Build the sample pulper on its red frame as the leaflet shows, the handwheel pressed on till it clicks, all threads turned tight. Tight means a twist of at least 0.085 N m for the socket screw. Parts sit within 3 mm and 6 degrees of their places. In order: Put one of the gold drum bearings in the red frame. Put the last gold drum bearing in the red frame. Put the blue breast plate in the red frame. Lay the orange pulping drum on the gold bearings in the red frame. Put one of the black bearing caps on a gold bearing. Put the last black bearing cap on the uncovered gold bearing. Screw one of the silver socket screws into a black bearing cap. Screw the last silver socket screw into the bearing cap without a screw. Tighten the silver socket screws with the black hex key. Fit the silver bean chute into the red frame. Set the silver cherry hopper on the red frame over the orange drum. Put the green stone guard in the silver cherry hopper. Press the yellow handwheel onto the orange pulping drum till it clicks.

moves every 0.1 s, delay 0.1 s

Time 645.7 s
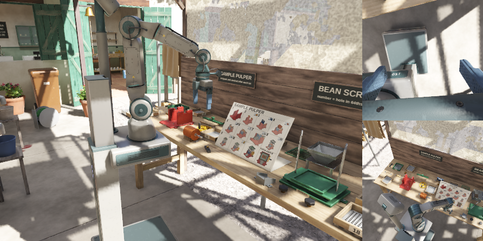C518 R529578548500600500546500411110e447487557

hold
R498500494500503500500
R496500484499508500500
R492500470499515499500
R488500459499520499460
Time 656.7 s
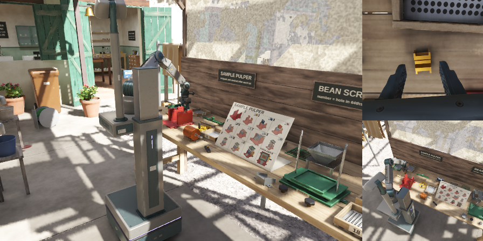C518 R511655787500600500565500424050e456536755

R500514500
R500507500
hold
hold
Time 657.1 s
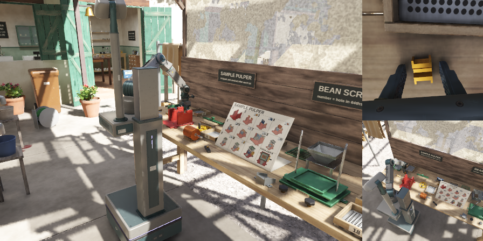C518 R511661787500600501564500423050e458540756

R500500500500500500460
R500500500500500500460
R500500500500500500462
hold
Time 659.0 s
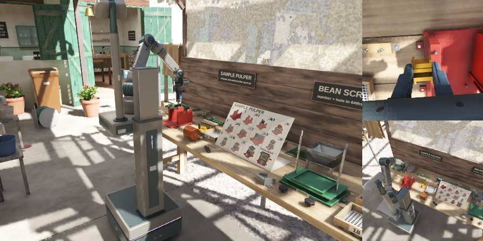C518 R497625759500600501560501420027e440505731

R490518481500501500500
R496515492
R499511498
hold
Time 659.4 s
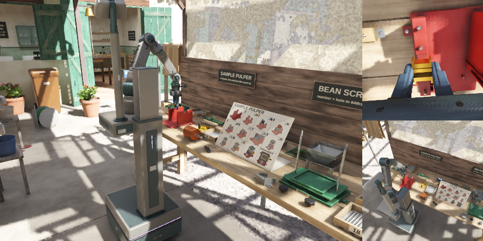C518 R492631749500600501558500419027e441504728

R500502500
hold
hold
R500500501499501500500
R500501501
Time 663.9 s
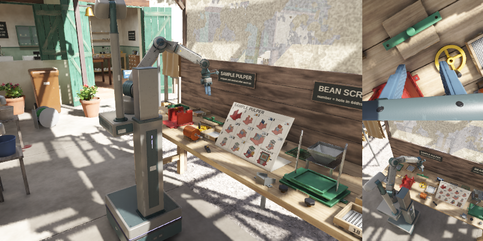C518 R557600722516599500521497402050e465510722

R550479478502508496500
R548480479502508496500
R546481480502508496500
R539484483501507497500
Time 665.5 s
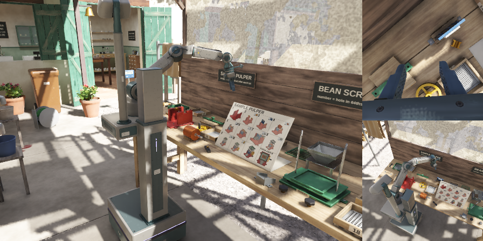C518 R598588694524597500504499400050e494524702

B452500500
B464500500
B481500500
hold
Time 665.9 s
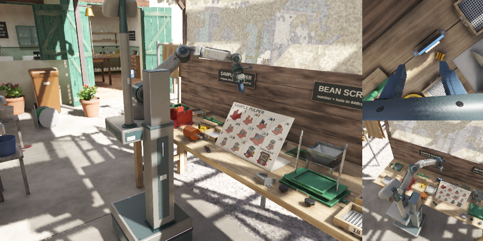C518 R609588679524597501504500400050e506524685

hold
hold
hold
hold
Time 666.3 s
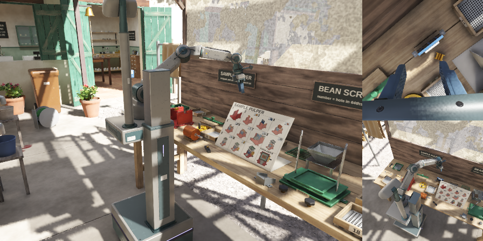C518 R608588679524597501504500400050e507524684

hold
hold
hold
R499507498502507501500
R498515495504516502500
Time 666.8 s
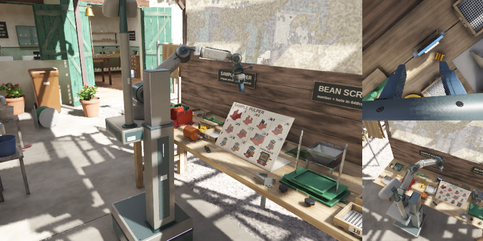C518 R608588679524597501504500400050e507524684

R497526492506526503500
R496532491507533504500
R495536490508537505500
R496537489508539505500
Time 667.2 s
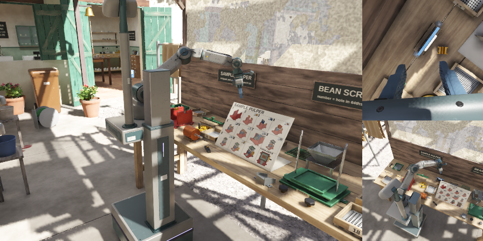C518 R607597677520598501471507405050e509527686

R496538488507540505500
R495538488506541506500
R495538489506540506500
R495537488505540505500
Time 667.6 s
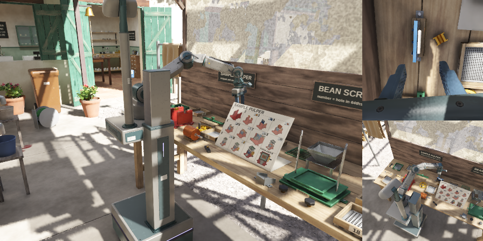C518 R605613672513599501423511437050e513535688

R495538488504541505500
R495538489504541505500e512527504
R496539489503539505500
R495538490502537505500
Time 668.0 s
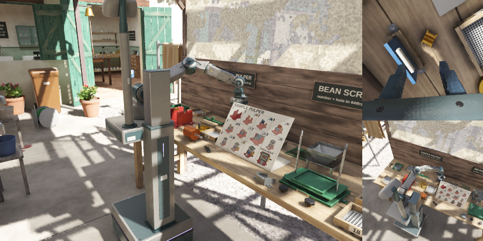C518 R604628667506600502401507491050e518545689

R496533491502530504500
R497525494501522503500
R499513497500512502500
hold
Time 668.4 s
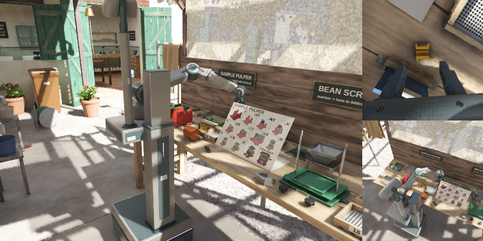C518 R602642664501600502406500534050e522555689

R500500500
hold
R500501500
R500507501501499499500
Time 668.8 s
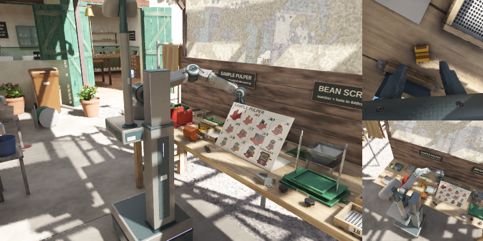C518 R602643663501600502407500538050e523556689

R501515501
R501523501501499499500
R501527501502499499500
R500527501
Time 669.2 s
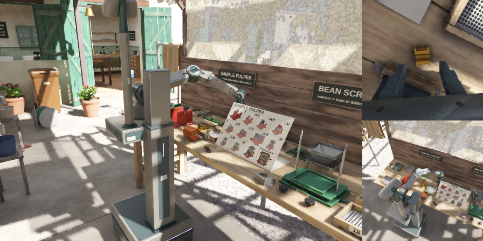C518 R602649664502600503407500536050e524558688

R500524500
R500520501
R500514501
R500507500
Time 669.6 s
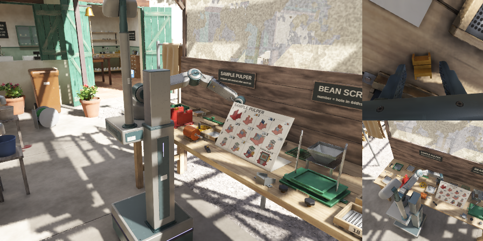C518 R602659664502600505407500536050e526564687

hold
R500500500
R500500500500500500460
R500500500500500500460
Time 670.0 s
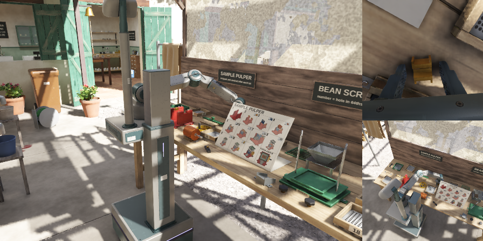C518 R602661664502600505407500536050e526565687

R500500500500500500460
R500500500500500500490
R500500500500500500490
R500500500500500500490
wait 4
R500492500
R499484500
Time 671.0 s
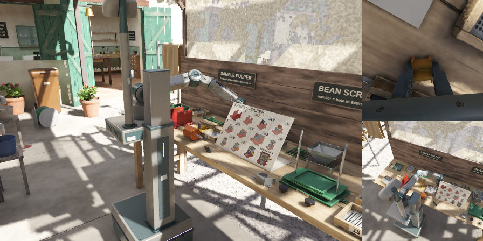C518 R602661664502600505407500536027e526565687

R498472501500498500500e494486506
R494466503500496500500e491479508
R486461509499489500500
R475462516499481500500
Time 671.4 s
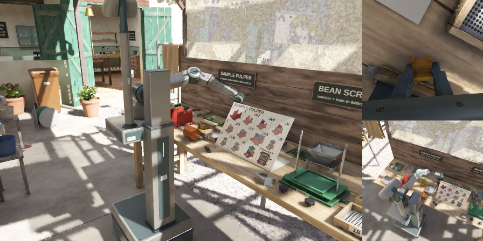C518 R601651665502600505406500534027e524559689

R462467524498471500500
R453474531498463499500
R447481535498458500500
R444485536498455500500
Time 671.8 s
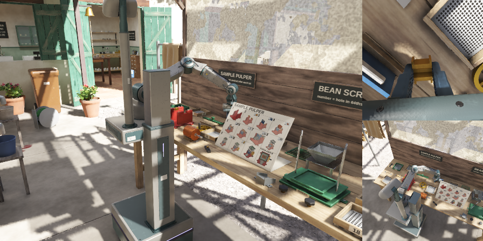C518 R585637675502600503401502488027e507536699

R442487537499454500500
R442488538499454500500
R442488538498454501500
R443488538498454501500
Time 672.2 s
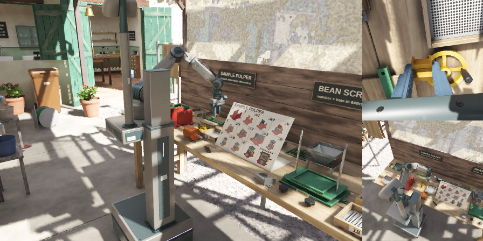C518 R564632689501600502423502437027e493523702

R442487538499454501500
R442487537500455501500
R443488536499455501500
R444489537499455501500
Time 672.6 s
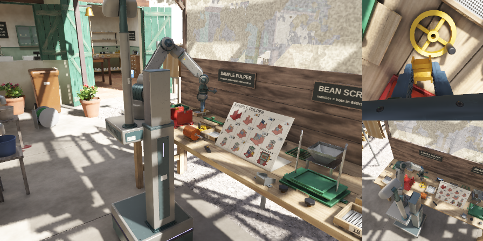C518 R540627704499600500478500402027e475510701

R446493536500457502500
R450497532500461502500
R460501526500468501500
R470503520500476501500
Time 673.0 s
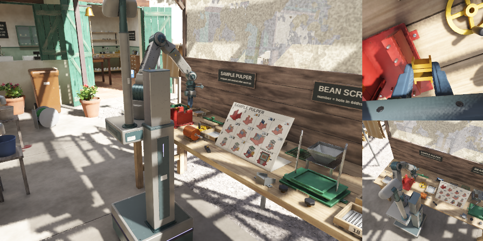C518 R518624718497600499539500408027e462502697

R483502511500487501500
hold
hold
R501500499
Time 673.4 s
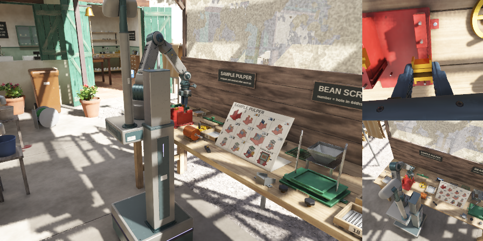C518 R509625724497600498559500419027e459501696

hold
hold
R501504501
R501509501
